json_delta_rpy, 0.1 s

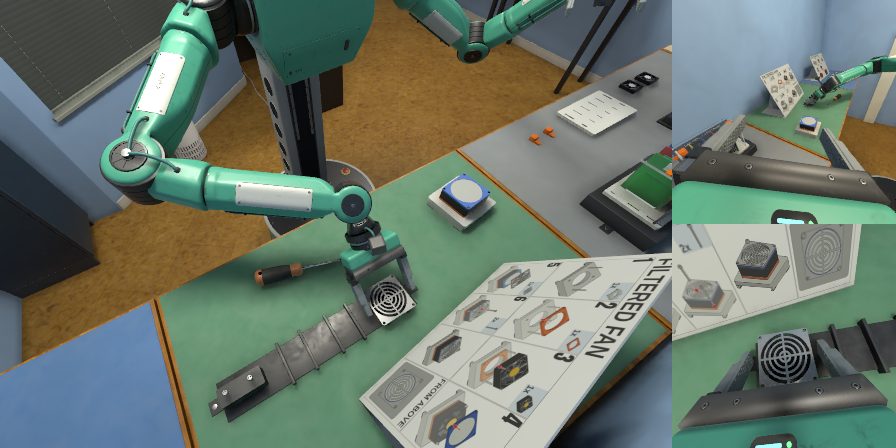R 733 -212 32, 69 -2 -72, -3 -100 0, 94. L 542 466 324, 52 -83 -18, -85 -48 -23, 110. Base. Camera 884 -405 630, -49 27 -83, 53 85 -4

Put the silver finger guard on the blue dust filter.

{"right": {"grip": 0.68}}
